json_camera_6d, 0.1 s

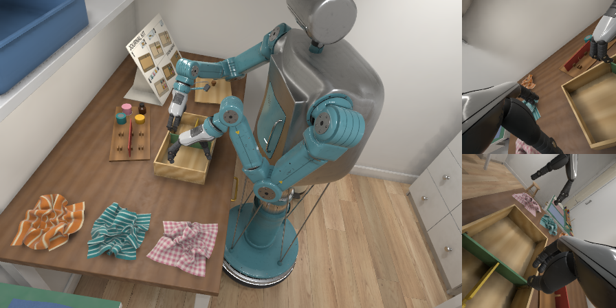R -216 -110 1137, -24 66 71, -24 67 -70, 18, tips 15 30 125, 21 63 125, 4 63 125. L -128 10 929, -13 70 70, 98 -2 20, 96, tips 15 12 123, 21 -106 124, 4 -106 125. Base. Camera 853, 14 -70 -70
{"right": {"position": [-0.216, -0.110, 1.137], "rotation": [0.941, 0.338, -0.002, -0.242, 0.669, -0.703], "gripper": 0.018, "thumb": [0.015, 0.030, 0.125], "index": [0.021, 0.063, 0.125], "middle": [0.004, 0.063, 0.125]}, "left": {"position": [-0.128, 0.010, 0.929], "rotation": [-0.149, -0.710, 0.688, 0.981, -0.016, 0.195], "gripper": 0.096, "thumb": [0.015, 0.012, 0.123], "index": [0.021, -0.106, 0.124], "middle": [0.004, -0.106, 0.125]}, "base": [0.000, 0.000, 0.000]}

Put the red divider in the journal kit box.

{"right": {"position": [-0.234, -0.113, 1.136], "rotation": [0.900, 0.423, -0.103, -0.371, 0.620, -0.691], "gripper": 0.018, "thumb": [0.015, 0.030, 0.124], "index": [0.021, 0.063, 0.125], "middle": [0.004, 0.063, 0.125]}, "left": {"position": [-0.128, 0.010, 0.929], "rotation": [-0.149, -0.710, 0.688, 0.981, -0.016, 0.195], "gripper": 0.096, "thumb": [0.015, 0.012, 0.123], "index": [0.021, -0.106, 0.124], "middle": [0.004, -0.106, 0.125]}, "base": [0.000, 0.000, 0.000]}
